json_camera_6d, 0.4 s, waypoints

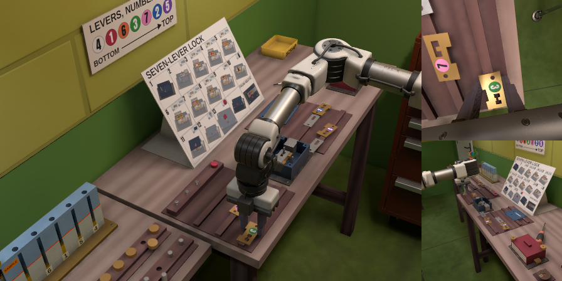R 99 202 1191, 5 81 59, 85 27 -45, 33. Base. Camera 882, -4 -81 -59
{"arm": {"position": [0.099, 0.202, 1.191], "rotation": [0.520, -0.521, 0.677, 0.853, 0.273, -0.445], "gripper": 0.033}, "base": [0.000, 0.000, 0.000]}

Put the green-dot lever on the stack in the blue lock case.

{"arm": {"position": [0.099, 0.197, 1.189], "rotation": [0.520, -0.521, 0.676, 0.853, 0.273, -0.446], "gripper": 0.000}, "base": [0.000, 0.000, 0.000]}
